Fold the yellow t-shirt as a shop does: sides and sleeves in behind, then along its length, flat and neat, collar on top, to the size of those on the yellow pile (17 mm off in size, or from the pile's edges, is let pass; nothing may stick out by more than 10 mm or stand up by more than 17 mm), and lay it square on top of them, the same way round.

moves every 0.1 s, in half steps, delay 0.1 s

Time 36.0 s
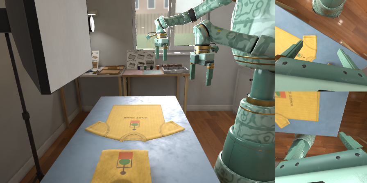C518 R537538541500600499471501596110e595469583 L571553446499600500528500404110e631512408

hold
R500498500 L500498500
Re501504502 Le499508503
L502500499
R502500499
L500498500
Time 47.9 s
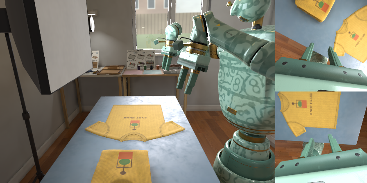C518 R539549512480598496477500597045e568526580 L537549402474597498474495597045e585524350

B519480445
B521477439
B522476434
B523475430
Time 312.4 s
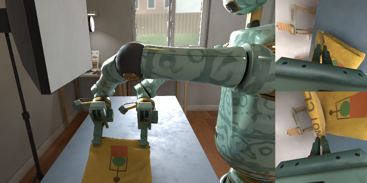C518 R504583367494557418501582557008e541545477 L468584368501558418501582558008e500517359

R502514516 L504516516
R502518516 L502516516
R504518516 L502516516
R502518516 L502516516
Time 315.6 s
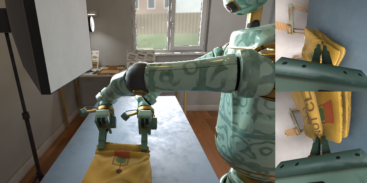C518 R505595378494557418501582557008e546553483 L469595379501558418501582558008e504530370

R503504510 L503502510
R503504514502498500500 L503504514
R503504514 L501504514
R503504512 L501504512500500498500
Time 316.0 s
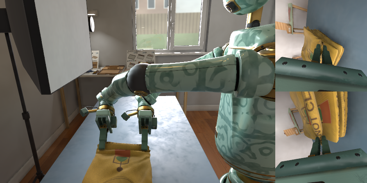C518 R505596380495558419501582558008e547554485 L469596381501558418501582558008e505531373

R503504512 L503504512
R503504514 L503504514
R503504512 L503504512
R503502506
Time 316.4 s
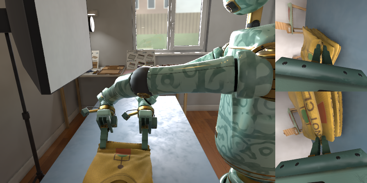C518 R506597383495558419501582558008e548554487 L469597384502557418502582557008e507534376

R502500502 L502500502
hold
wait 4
R502496500500500500506 L500496500500500500506
R502494498498500500514 L502496500500500502514
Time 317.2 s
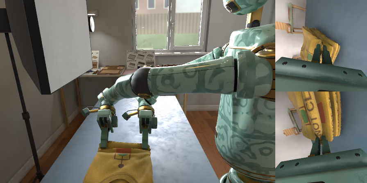C518 R506597383495558419501582558008e549554487 L469598384502557418502582558008e508534376

R502494498 L502494498
R500496498500500500508 L500494498500500500507
R500494498 L500492498
R500496500500500500505 L502494500500500500505
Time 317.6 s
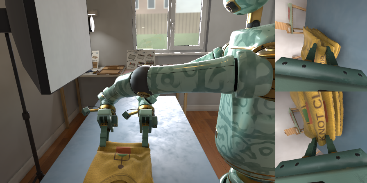C518 R506596383495557418501582557029e548554487 L469597384501558418501582558029e507533376

hold
R500498502 L500496502
R501498510502500500500e497486508 L501496510
R502498520504500500500e499482514 L502498518504500500500
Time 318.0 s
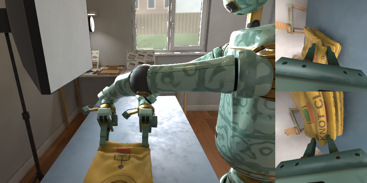C518 R506595383495557418501582557034e548553488 L469596384501558418501582558034e507532376

R502498526506500499500e504486518 L502500524
R503500528506500499500 L500498526506500499500
R501500528506500499500 L503500530508500499500
R501498530508500499500 L501500530508500501500
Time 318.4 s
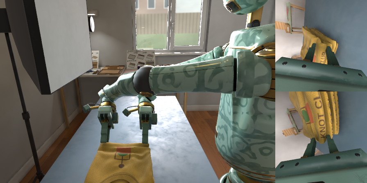C518 R506595388495560420502580560034e549550492 L470596389502561420502580561034e510534381

R503498530510500501500 L501498530508500501500
R501496530510500501500 L503496530510500501500
R501494528514500499500 L503496530514500501500
R500492526518500498500 L500492526518500500500
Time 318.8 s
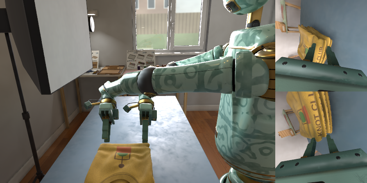C518 R506595395495566425502575566034e549546495 L470595396502566425501575566034e512535384

R502484522520500500500 L500484522520500500500e477472472
R502474518524500500500 L500472516522500500500e470462457
R501460512528500499500 L501458512528500499500
R501446506530500499500 L501446506532500499500
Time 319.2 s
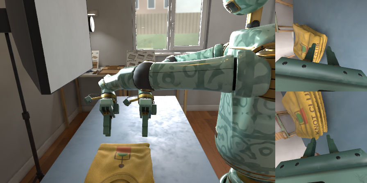C518 R506590400495577437502564577034e545533495 L470591400502577436501564577034e506526375

R502440498530498499500 L502440500532500499500
R500444496528498499500 L502444496528500499500
R500464496518500500500 L502464496516500498500
L502486498
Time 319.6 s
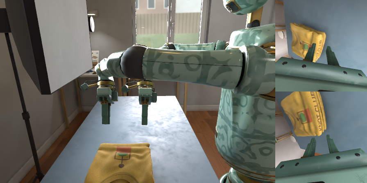C518 R506580400496588452502548588034e542520489 L470581401501588453502547588034e501517363

hold
hold
hold
hold
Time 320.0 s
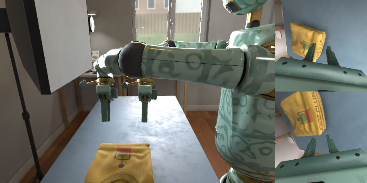C518 R506579399495589455502545589034e541518488 L470579400502589454502546589034e501516362

hold
R500498498 L500500498
hold
L502500498
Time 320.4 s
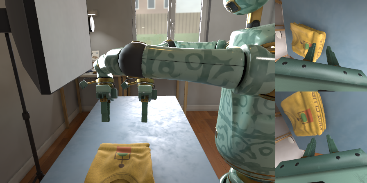C518 R506578399495589455502546589034e541518488 L470579400502589454502546589034e501516362

R502500500
hold
R501500486500500498466 L501500486500500500466
R502502460498500498500 L498502460498500502500
R502506438496498498500 L494504438496500502500
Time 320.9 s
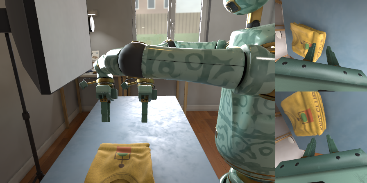C518 R506579397496589454503546589007e540518485 L470580398502589454502546589019e500516358

R503506431496498498500 L494504432496500502500
R504504435496498498500 L496504434496502502500
R504504437494500499500 L496504436494502503500
R504504435494500499500 L496506436
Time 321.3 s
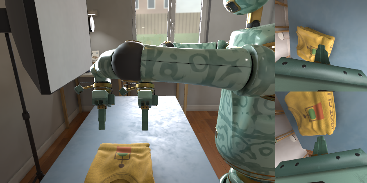C518 R506580383498587452502548587000e536521474 L469581384500588452502548587000e498515345

R504506433494500499500 L496506434494500501500
R502508436e493508446 L498508434
R500512438498500500500e494508442 L498512438
R500516438e496514442 L500518438498500500500
